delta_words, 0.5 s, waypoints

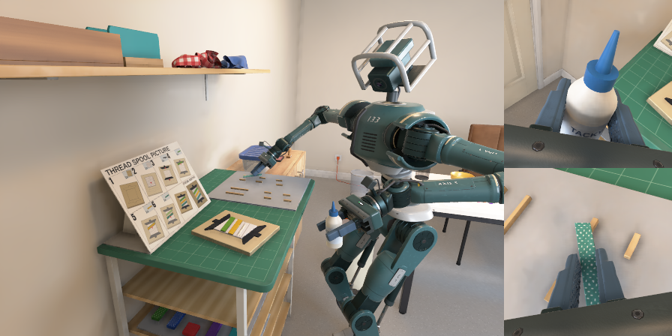R 10 505 1479, -71 66 -24, -32 -1 95, 18. L 185 378 662, -89 39 -23, -25 0 97, 38. Base. Camera 550, 0 31 95, 100 0 0

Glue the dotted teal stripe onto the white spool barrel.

R left 13 up 52 near 147 ccw 11 close 18 L right 0 close 10 B500500500
